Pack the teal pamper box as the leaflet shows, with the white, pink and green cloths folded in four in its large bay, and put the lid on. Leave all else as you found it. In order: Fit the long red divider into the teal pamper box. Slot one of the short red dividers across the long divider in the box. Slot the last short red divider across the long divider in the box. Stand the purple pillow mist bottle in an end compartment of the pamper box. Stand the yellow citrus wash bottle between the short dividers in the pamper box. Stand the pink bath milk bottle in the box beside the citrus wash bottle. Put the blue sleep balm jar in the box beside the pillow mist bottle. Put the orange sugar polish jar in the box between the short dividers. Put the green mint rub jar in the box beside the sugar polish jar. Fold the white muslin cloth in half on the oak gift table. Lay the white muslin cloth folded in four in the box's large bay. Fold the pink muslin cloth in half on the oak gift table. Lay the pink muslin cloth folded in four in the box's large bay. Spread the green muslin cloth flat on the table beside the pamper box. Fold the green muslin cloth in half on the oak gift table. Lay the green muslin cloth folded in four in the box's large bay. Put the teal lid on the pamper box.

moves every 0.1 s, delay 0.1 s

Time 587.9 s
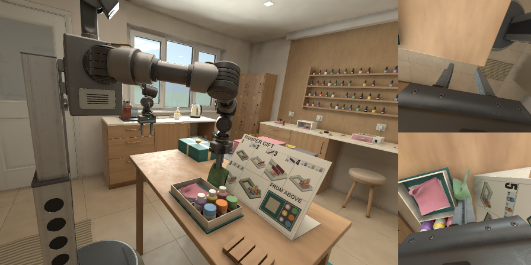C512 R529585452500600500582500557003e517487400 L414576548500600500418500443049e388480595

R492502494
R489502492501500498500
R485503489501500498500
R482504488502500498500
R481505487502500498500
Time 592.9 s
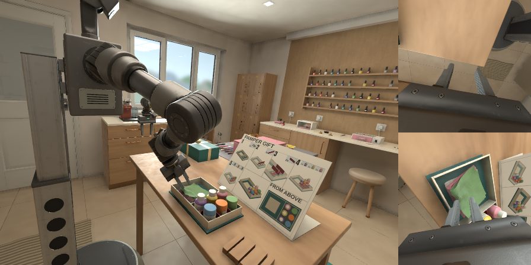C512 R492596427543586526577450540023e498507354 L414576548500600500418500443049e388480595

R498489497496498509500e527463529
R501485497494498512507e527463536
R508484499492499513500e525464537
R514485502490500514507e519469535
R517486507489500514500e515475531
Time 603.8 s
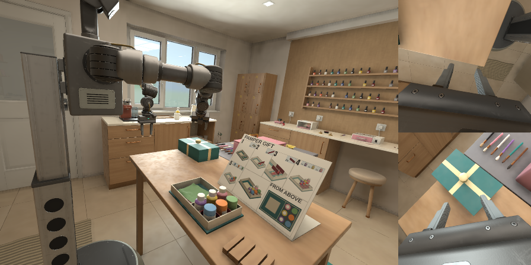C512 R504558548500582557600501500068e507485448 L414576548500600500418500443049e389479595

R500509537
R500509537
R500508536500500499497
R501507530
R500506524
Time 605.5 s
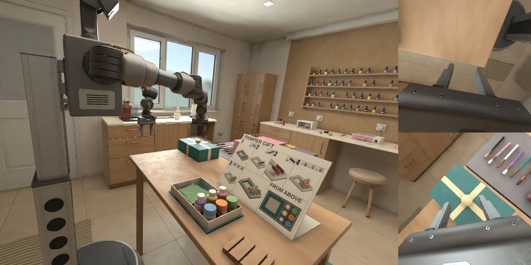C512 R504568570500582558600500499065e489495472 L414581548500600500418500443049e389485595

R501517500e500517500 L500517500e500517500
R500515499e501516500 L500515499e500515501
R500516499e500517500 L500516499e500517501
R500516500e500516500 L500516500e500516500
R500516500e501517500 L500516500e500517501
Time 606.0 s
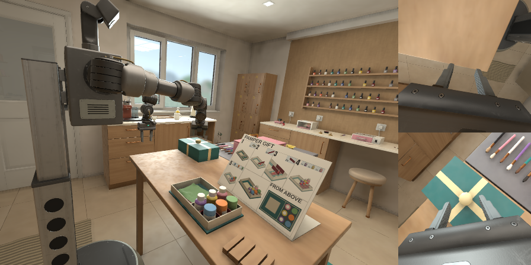C512 R504577571500581558600500499065e489504472 L414589548500600500418500443049e389494595

R500513500e502515499 L500513500e500513500
hold
hold
hold
hold
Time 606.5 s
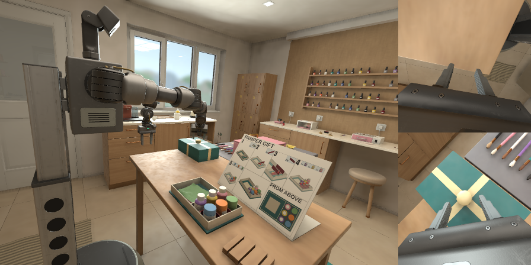C512 R505581571500582558600500499065e489507472 L414593548500600500418500443049e389497595

hold
R500502501
R500503502
R499506504
R499508506
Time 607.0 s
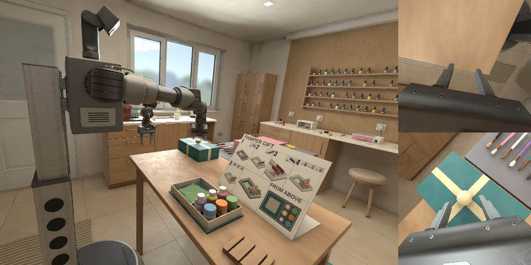C512 R505582571500582558600500499065e488508473 L414593548500600500418500443049e389497595

R499512508499500500500
R501514509
R500513509
R500511507
R500507505
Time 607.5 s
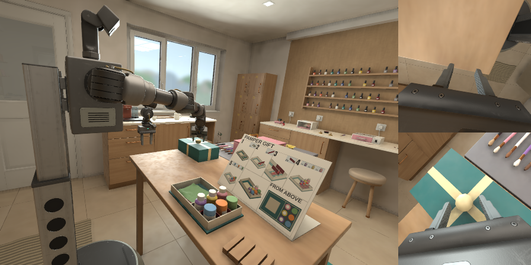C512 R505588575500582557600501499065e478514481 L414594548500600500418500443049e389497595

R500504503
L500500500
hold
R500500500
hold
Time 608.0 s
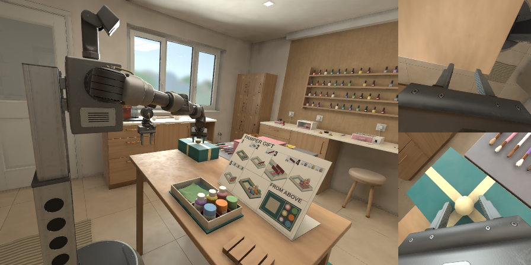C512 R505590576500582557600500499065e475515483 L414594548500600500418500443049e389497595

hold
R500500500500500500490
hold
hold
hold
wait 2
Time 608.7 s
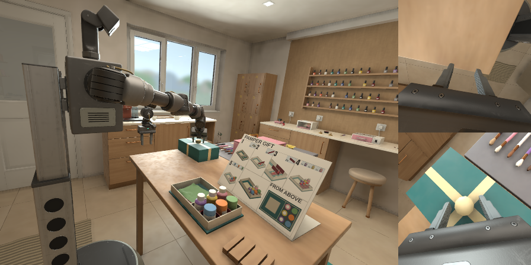C512 R505590576500582557600500499056e474516483 L414594548500600500418500443049e389497595

hold
hold
R500500500500500500492
hold
hold
hold
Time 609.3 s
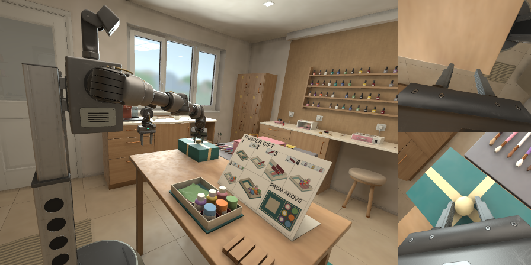C512 R505590576500582557600500499048e474516483 L414594548500600500418500443049e389497595

R500500500500500500493
hold
hold
hold
R500500500500500500490
R500500500500500500490
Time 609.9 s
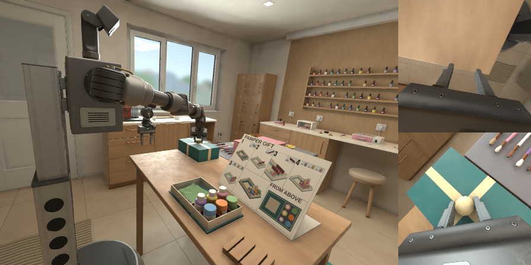C512 R505590576500582557600500499041e474516483 L414593548500600500418500443049e389497595

R500500500500500500490
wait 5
R500498500 L500498500
R500493500e503492498 L500493500e500493500
R500485499e503484499 L500485500e500486500
R500477499e501477499 L500478499e500478500
R499471499e503472499 L499472499e500473500
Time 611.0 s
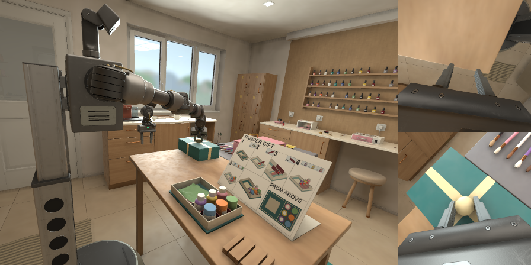C512 R505586577500582557600500499041e475510483 L414590548500600500418500443049e388492595

R499466499e506469497 L499468499e499469500
R500469499e505471498 L500471500e499472500
R500474499e502475499 L500475500e500475500
R500478500e499477500 L500478500e500478500
R500476500e500476500 L500476500e500477500
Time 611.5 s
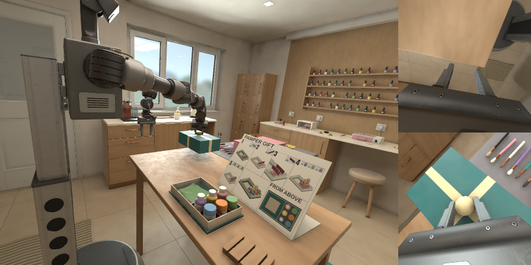C512 R505572576500582557600500499041e476497482 L414576548500600500418500443049e388478595

R500475500e500476500 L500476500e500476500
R500476500e500476500 L500476499e500477500
R500479500e498479501 L500480499e500479500
R500484500e495483502 L500485499e501484500
R500492499e496492502 L500493500
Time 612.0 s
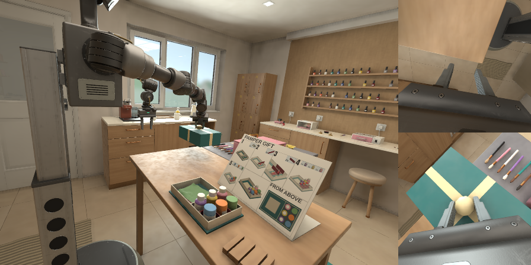C512 R505561576500582557600500499041e475486482 L414565548500600500418500443049e389468595

Re498498501
R500500500
hold
hold
hold
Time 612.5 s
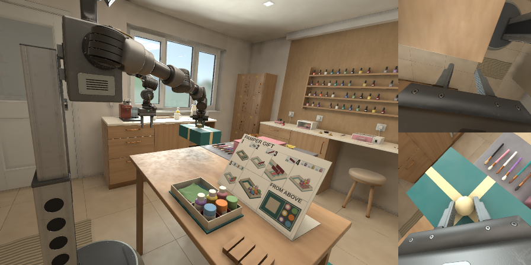C512 R505560576500582557600500499041e474486483 L415564548500600500418500443049e389467595

R499499498
R498499496
R498500493
R497499490
R496499486
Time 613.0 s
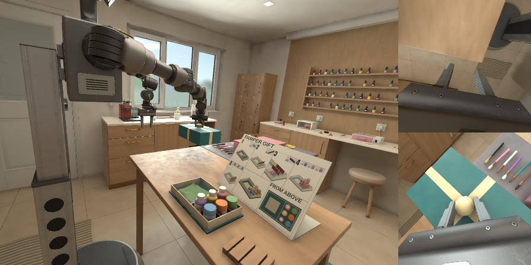C512 R504560574500582557600500499041e481484478 L414564548500600500418500443049e389467595

R495498483500499500500
R494499480
R492499477
R491499473
R490499470
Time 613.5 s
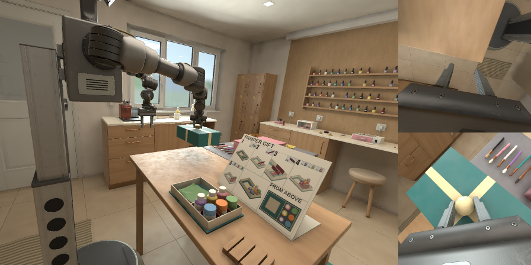C512 R500560564500582557600500500041e494483465 L414564548500600500418500443049e389467595

R489499468e524496470
R488500467e521496472
R489499466
R489500466 L499500500
R489499467
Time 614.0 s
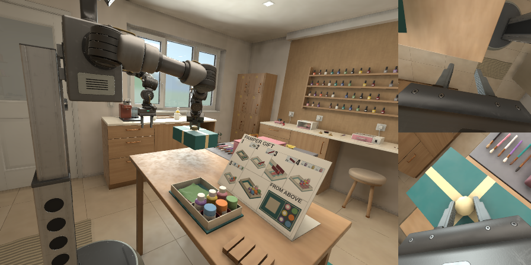C512 R495560548500582557600500500041e505482450 L414564548500600500418500443049e389467595

R488500467
R488500467
R488500466e512500473
R489499467e510498476
R490500469e509498477
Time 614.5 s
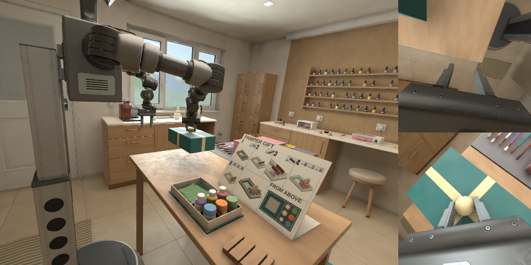C512 R489560531500582557600500500041e511483437 L414564548500600500418500443049e389467595

R491500472e507498480
R492500475
R492499478
R494500482
R495500485
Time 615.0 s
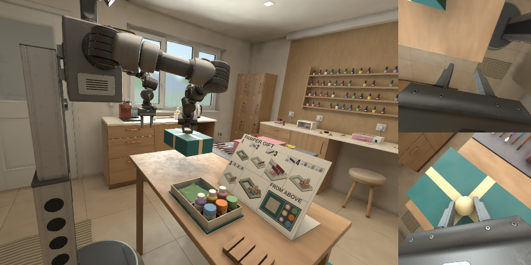C512 R485560520500582557600500500041e514483428 L414564548500600500418500443049e389467595

R496500488
R496499492
R498499495
hold
hold
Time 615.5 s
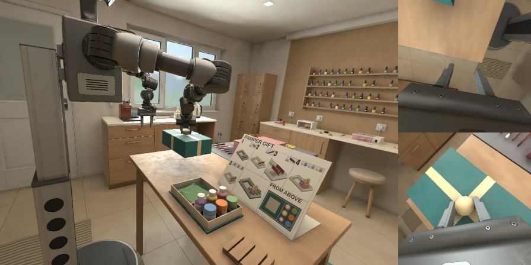C512 R484560516500582557600500500041e514483425 L414564548500600500418500443049e389467595

hold
R500500498 L500500498499500500500
R500500496 L501500497
R501500492 L501501494498500499500
R501499489 L502501491497500497503
R501499486 L503502488495500496500
R501500483 L504502486495500496500
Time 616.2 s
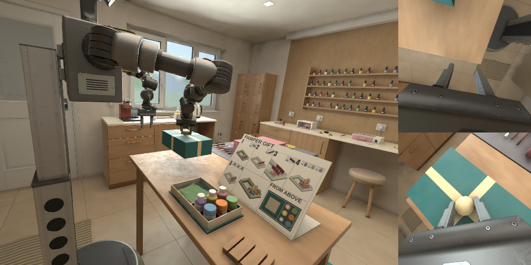C512 R484560513500582557600500500041e515483421 L415564545502600497418500443052e387469596

R503500479 L505503483494500496500
R503500475 L505503482494500496500
R504500472e503499472 L505504482493500495500
R504500469e503497469 L505503482493500495503
R505500467e502497465 L505503482493500495500
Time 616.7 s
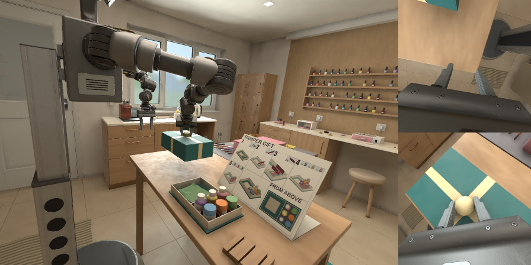C512 R485560501500582557600500500041e516483408 L418566537510599486418500443052e385474597

R504500466e500499463 L505503482493500495505
R504500465e498500462 L505503482493500495500
R505500465e497499461 L505503482493500495500
R505500465e495499461 L505503482493500495500
R505501466e494498461 L505503482494500495500
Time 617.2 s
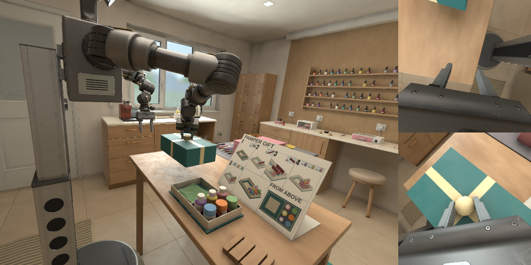C512 R488560484500582557600500500041e515482389 L420567528517595475418500443057e381481598

R506500466e491499460 L505502482494500495500
R507501466e490498459 L505502482493500495503
R508501466e488497461 L505503482493500495500
R509501467e487496462 L504503482493500495505
R510500467e486493462 L504502483493500495500
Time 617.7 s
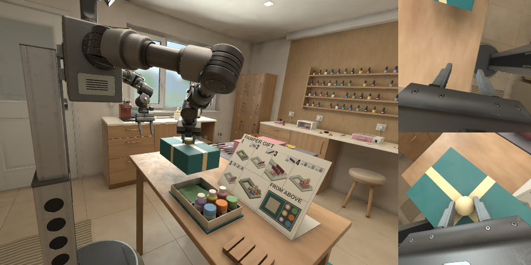C512 R491561467500582557600500500041e510481370 L423569519525590464418500443062e378489597

R511501468 L504502483493500495500
R512501469 L505502483493500495500
R514502468 L505503482493500495500
R515501468 L505503482494500495500
R516501469 L505503482494500495503
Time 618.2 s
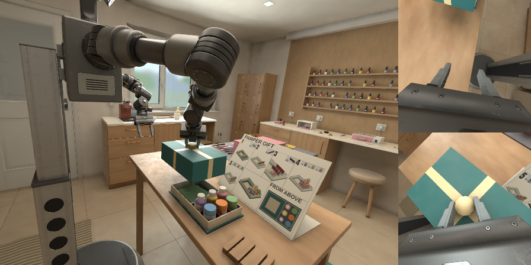C512 R497562451500582557600500500041e501478353 L425570510531583454418500443062e374497596

R516502469 L505502483493500496500
R517502470500501500500 L504502483493500496504
R517502471 L504502483493500495500e493515496
R516501472 L505502483493500495500
R514501474 L505502483493500495500
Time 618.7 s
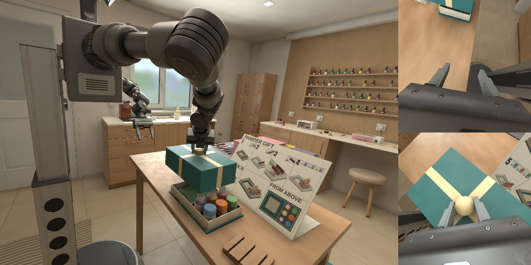C512 R505563436500582557600500500041e493475341 L427571502537574445418499443067e371505594

R513501477 L504502483493500495500
R511501481 L504502484494500495500
R509501483 L504502485494500496503
R508500487 L503501487495500496500
R506500489 L502501490496500497500
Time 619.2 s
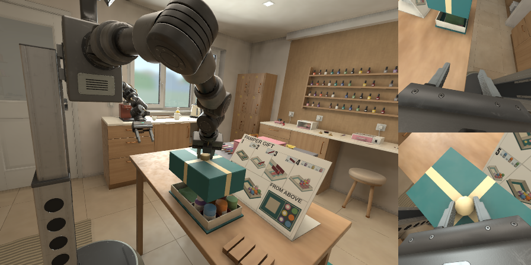C512 R510563425500582557600500500041e488474336 L429572494542565437417499444068e368514591

R504500493 L502501493497500498500
R502500495 L501500496
L501500498
hold
hold
